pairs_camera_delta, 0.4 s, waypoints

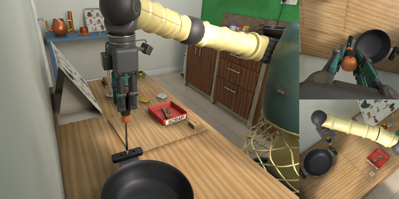R -65 2 581, -1 88 48, 36 45 -82, 31. Base. Camera 531, 0 -89 -46

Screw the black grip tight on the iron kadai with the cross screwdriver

position x=+0 y=+6 z=+5 rotation rx=+0.0 ry=+0.1 rz=-0.1 grip=-10 | base forward=+0 left=+0 turn_left=+0.0
